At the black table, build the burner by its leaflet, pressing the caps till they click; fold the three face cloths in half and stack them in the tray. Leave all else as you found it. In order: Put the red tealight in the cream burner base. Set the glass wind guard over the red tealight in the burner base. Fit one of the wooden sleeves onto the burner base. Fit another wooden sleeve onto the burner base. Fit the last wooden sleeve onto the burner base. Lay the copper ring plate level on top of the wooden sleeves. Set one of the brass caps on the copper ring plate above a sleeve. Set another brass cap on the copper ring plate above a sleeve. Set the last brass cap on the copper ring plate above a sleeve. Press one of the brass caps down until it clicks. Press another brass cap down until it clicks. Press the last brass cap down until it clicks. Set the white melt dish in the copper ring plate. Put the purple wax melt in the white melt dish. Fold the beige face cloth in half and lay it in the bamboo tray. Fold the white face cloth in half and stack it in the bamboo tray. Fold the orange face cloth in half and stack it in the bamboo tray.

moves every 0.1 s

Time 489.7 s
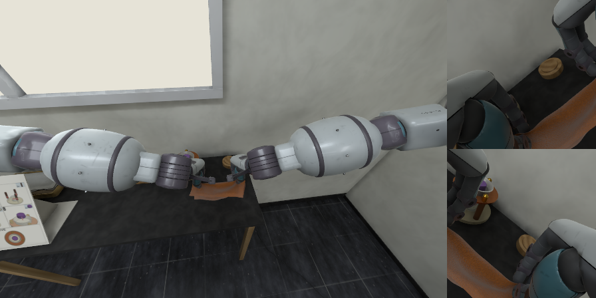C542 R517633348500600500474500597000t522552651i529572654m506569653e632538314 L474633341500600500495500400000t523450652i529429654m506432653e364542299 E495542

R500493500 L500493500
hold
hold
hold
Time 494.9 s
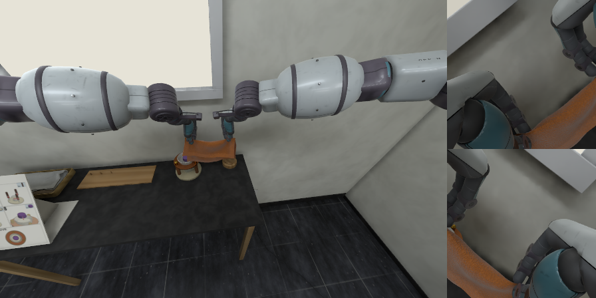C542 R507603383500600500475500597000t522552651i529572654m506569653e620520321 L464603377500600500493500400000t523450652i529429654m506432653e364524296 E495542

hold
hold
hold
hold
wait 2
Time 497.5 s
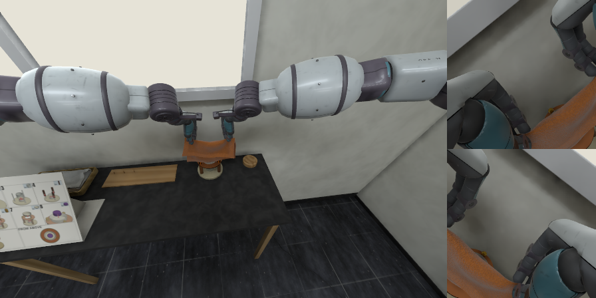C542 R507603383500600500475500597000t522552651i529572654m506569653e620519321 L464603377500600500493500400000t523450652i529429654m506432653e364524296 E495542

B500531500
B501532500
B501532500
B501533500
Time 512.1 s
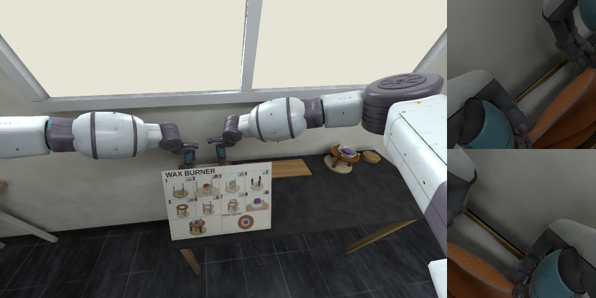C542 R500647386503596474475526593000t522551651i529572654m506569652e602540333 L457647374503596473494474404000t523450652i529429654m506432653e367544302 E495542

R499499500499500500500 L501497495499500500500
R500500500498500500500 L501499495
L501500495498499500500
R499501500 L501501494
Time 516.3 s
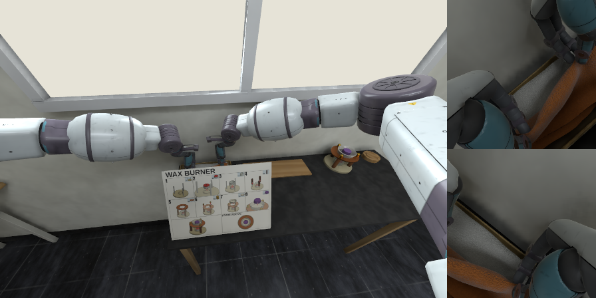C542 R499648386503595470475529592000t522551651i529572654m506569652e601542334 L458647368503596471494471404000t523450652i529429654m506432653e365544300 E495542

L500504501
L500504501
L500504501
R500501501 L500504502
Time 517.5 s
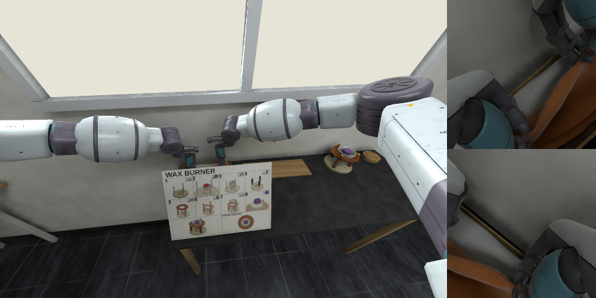C542 R499649387503596471475529592000t522551651i529572654m506569652e600543334 L458651372503596471494471404000t523450652i529429654m506432653e367545302 E495542

R500503503501500500500 L499503506501500500500
R500503503 L500503506
hold
hold
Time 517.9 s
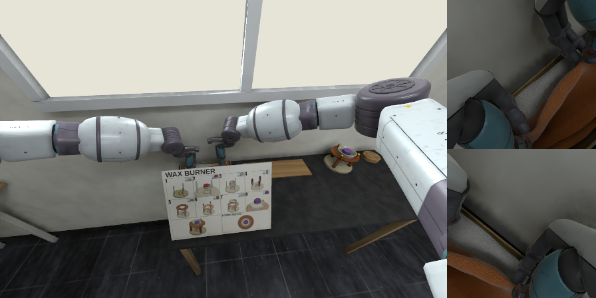C542 R499650388503596472475528593000t522551651i529572654m506569652e600543334 L458652374503596472494472404000t523450652i529429654m506432653e368546302 E495542

hold
hold
R500500500501499500500 L499500503501500501500
R500501502502499500500 L499501506502500501500
R500502503502500500500 L499502507
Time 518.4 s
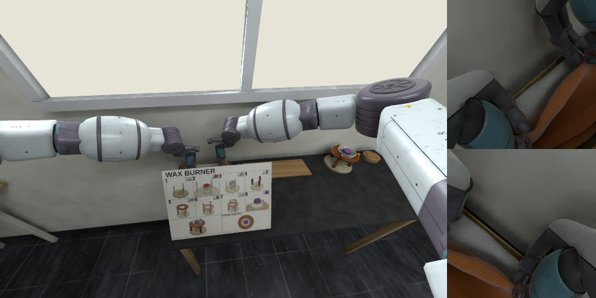C542 R499650388503596473474527593000t522551651i529572654m506569652e600543334 L457652375502596473494473404000t523450652i529429654m506432653e368546303 E495542

R500503503 L499502506501500500500
R500503502501500500500 L499502505
R500503502 L499502505501500500500
R500503502501500500500 L499503505
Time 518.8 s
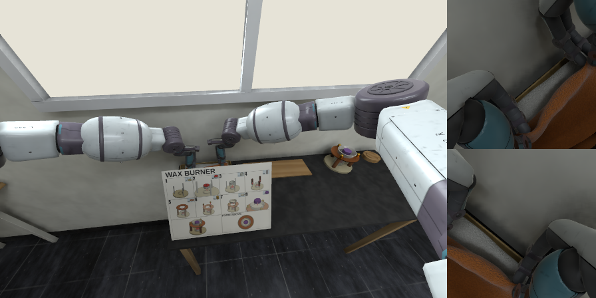C542 R499652390503597475474525593000t522551651i529572654m506569652e600544334 L457653378502597475494475403000t523450652i529429654m506432653e369547303 E495542

R500502503e498498500 L499503505501500500500
R500502503501500500500 L499503505
R499502503 L500502506501500500500
R500504501501500501500 L500503505501500500500
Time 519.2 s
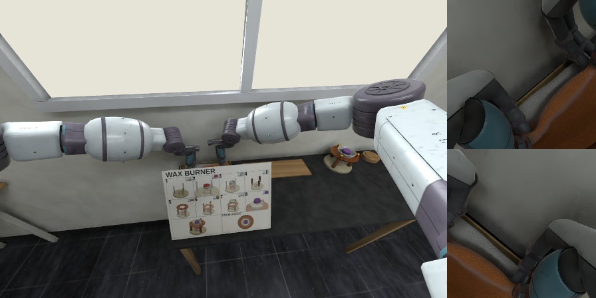C542 R499653392503597476474524594000t522551651i529572654m506569652e599545335 L457655380502597476494476403000t523450652i529429654m506432653e370548304 E495542

R500503502 L499502505
R500502503501500500500 L499501506502500500500
R499503503 L500502505
R499502503501500500500 L500503505
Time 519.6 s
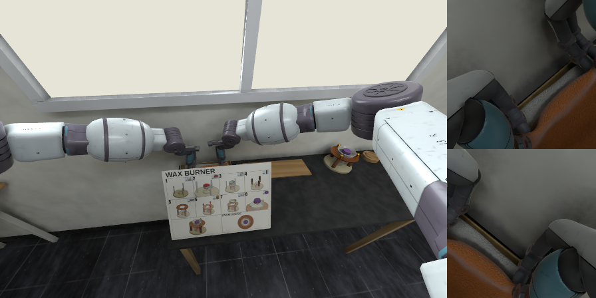C542 R499655392502597477474523594000t522551651i529572654m506569652e599546335 L456656383502597478494478403000t523450652i529429654m506432653e370549305 E495542

R500502503 L500502505
R500501502501500500500 L500501503
hold
hold
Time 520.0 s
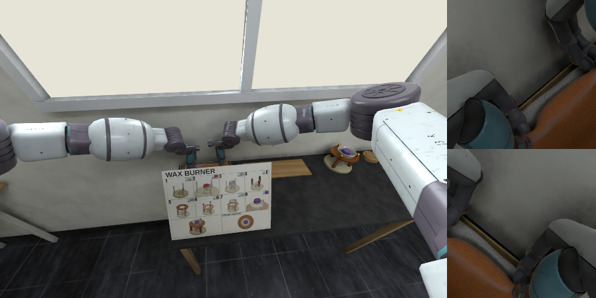C542 R499655393502598478474522594000t522551651i529572654m506569652e599546335 L456656384502597478494478403000t523450652i529429654m506432653e371550305 E495542

hold
Lt501480492
Rt501510496i500490497m500501500 Lt501489495i500509496m500500499
Rt500494500i500501499m500508501 Lt499504499i500498499m500492501
Rt499484502i500509501m500512502 Lt499515501i500490500m500487502
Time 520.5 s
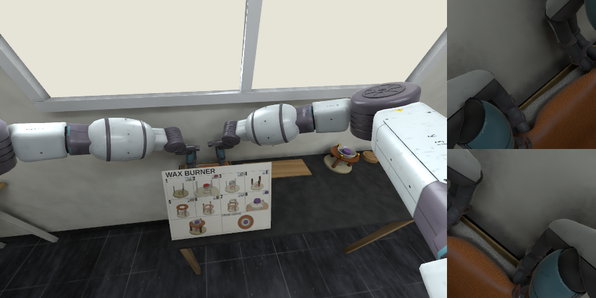C542 R499655393502598478474522594001t522550651i530572654m506571653e599546335 L456656384502597478494478403002t523451651i530428654m506430652e371550305 E495542

Rt499482502i500511501m500511502 Lt499517502i500489501m500487502
Li500491501
Rt500495500i500503500 Lt500505501i500497501
Lm499500500
Lm500501500
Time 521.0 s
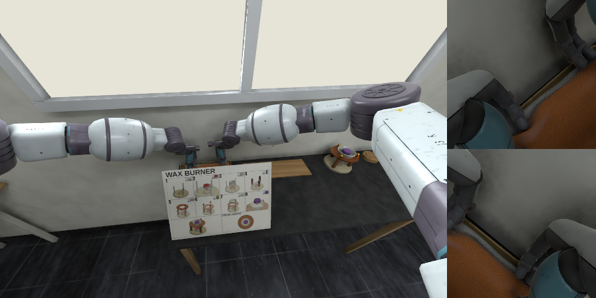C542 R499655393502598478474522594028t521534653i530582655m506582655e599546335 L456656384502597478494478403030t522467654i530417655m506417654e371550305 E495542

hold
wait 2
R500498500 L500498500e500495501
R500495500 L500495500
R501492500 L500491500
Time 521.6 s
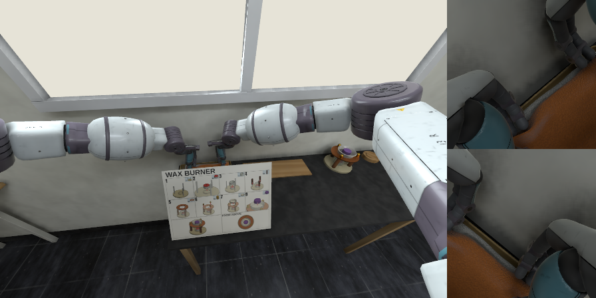C542 R499654393502598478474522594028t522534653i530582655m506582655e599545335 L456655384502597478494478403029t522467654i530418655m506418654e371548305 E495542

R501489500 L500489500
R500487499e501490499 L500487499
R500485499t500498500i500502500m500502500e501489499 L500485499t500501500i500499500m500499500
R500482499e503489498 L500482499501500500500i500498500m500498500
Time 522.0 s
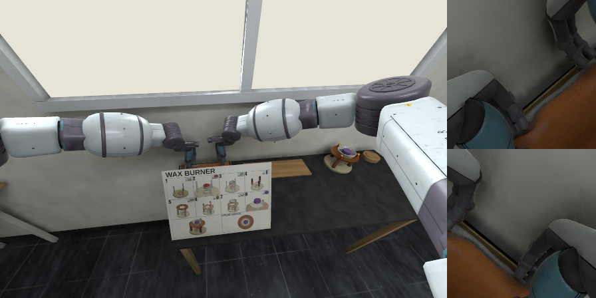C542 R499648393502598479474521594029t521533653i530583655m506583655e600542334 L456650384502598478494478403029t522467654i530417655m506418654e370545304 E495542

R501482497501500500500e505490498 L500482498i500499500m500499500
R501480495502500500500t500496501i500503500m500504500e507488497 L500479496502500501500t500504500i500497500m500496500
R502478492502500500500t500498501i500502500m500502500e509487496 L500477493503500501500t500501500i500500499m500499500
R502476489503500501500t500495500i500504500m500504500e511487494 L501475491504500500500t500503500i500497500m500496500
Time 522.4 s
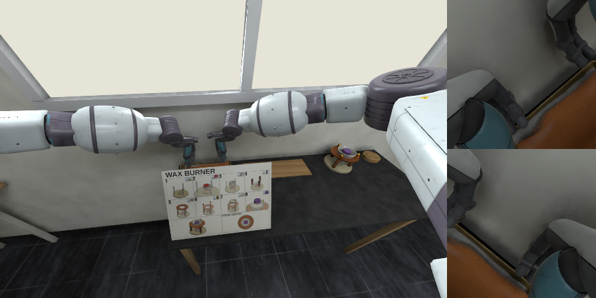C542 R499641391502598480474519595035t521530653i530585655m506586655e603537333 L456642382501598480495481402034t521469654i530415655m506415654e367541302 E495542

R502476486505501501500t500499500i500501500m500501500e513487493 L501476489504500500500t500500499i500499500m500499500
R503476485505501500500t500497500i500503500m500503500 L500474488505500501500t500504500i500496500m500496500
R503477484505500500500t500499500i500501500m500501500 L500475487505501501500t500501500i500499500m500499500
R503477486505500500500t500496500i500504500m500504500 L500476489505501500500t500504500i500496500m500497500e491489489
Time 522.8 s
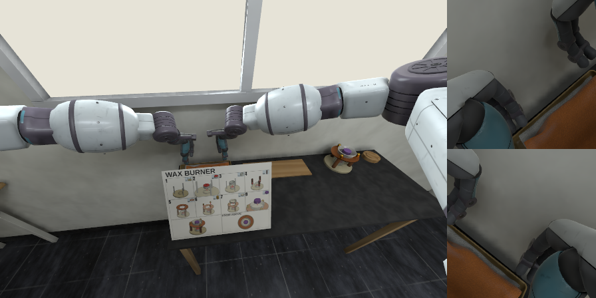C542 R501630386501599488475512596041t521527653i530588655m506589655e609531329 L456631378501599488494488401039t521471653i530413655m506412654e362537297 E495542

R502479486504500500500t500499500i500501500m500501500 L500477490504500500500t500501500i500499500m500499500
R502481488503501500500t500497500i500503500m500503500 L500480490504500500500t500504500i500496500m500496500
R501485490503500501500t500494500i500506500m500506500 L500483491503501501500t500507500i500493500m500493500
R501488493503500500500t500492500i500508500m500507500 L500488494502501501500t500509500i500492500m500492500
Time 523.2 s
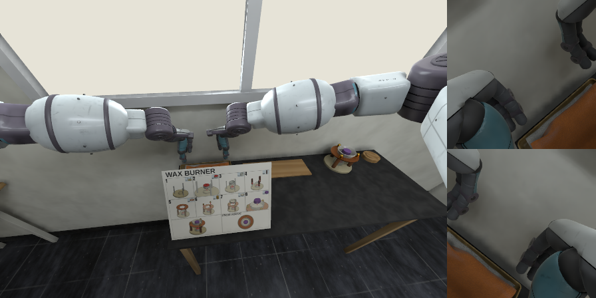C542 R501621381500600494476506597046t521525653i530591655m506592655e614528327 L456622374501600495494495400046t521475653i530409655m506409655e359533293 E495542

R501491495e504493497 L501491496502500500500i500494500
R501496497e501494499 L500496498
R500499499500500500500
hold
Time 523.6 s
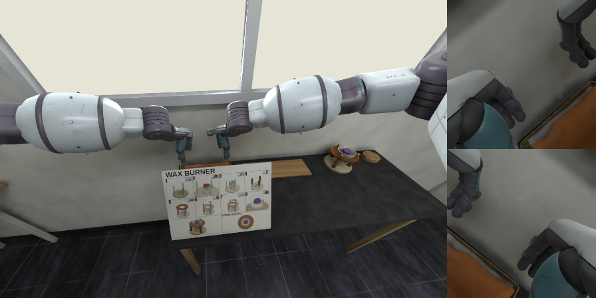C542 R502618378500600496475504597060t521518653i530598655m506598655e614526326 L456619372500600497493497400060t521482653i530402655m506402655e358533291 E495542

hold
hold
hold
R500497499t501498500i500502500m500502500 L500496499t500502500i500498500m500498500
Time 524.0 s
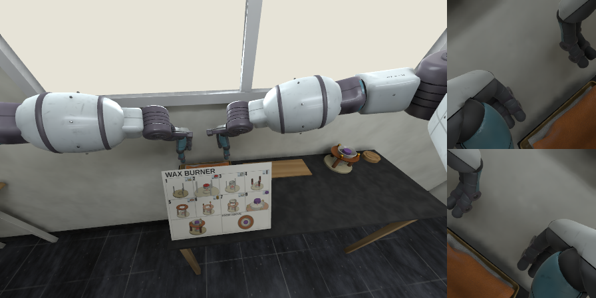C542 R502618378500600496475504597060t521518653i530599655m506598655e614526326 L456618372500600497493497400060t521482653i530402655m506402655e358532291 E495542

R501493499t501500500i500500499m500501500 L500493499t501500500i500499500m500499500
R501489498t500497500i500503500m500504500 L499489498t500504500i500496500m500496500e499491497
R502486497t500499500i500501500m500501500 L499486497t500501500i500499500m500499500
R502483497t500496500i500504501m500504500 L499483497t500504500i500496500m500496500
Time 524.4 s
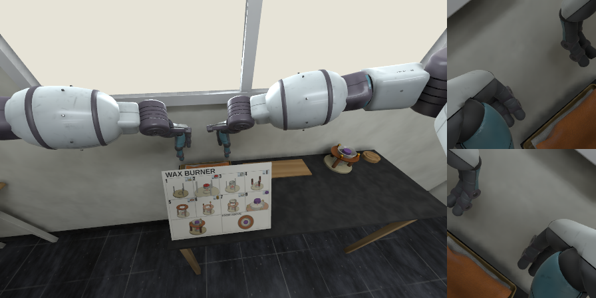C542 R502614378500600497475503597065t521516653i530601655m506601655e616524325 L456614372500600497493497400066t521485653i530399655m506399655e357530290 E495542

R502483497t500499500i500501500m500501500 L499483496t500501500i500499500m500499500
R502483497t500496500i500504500m500504500e502489496 L499482496t500504500i500496500m500496500
R502482497t500498500i500501500m500501500e503488495 L498482497t500501500i500499500m500499500
R502482497t500495500i500504500m500504500e504489495 L498482497t500504500i500496500m500496500
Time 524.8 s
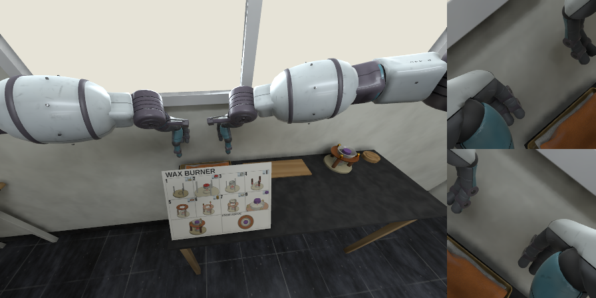C542 R503605376500600497475503597071t521512653i530604655m506604655e617520323 L455605370500600497493497400071t521487653i530396655m506396655e356527288 E495542

R502482497t500498500i500501500m500501500 L498482497t500502500i500499500m500499500
R503482497t500496500i500504500m500505500 L499483496499500500500t500505500i500496500m500496500
R502481497t500498500i500502500m500502500 L499481497t500502500i500499500m500499500e500489496
R502483497t500495500i500505500m500505500 L499483497t500504500i500496500m500495500e500489496
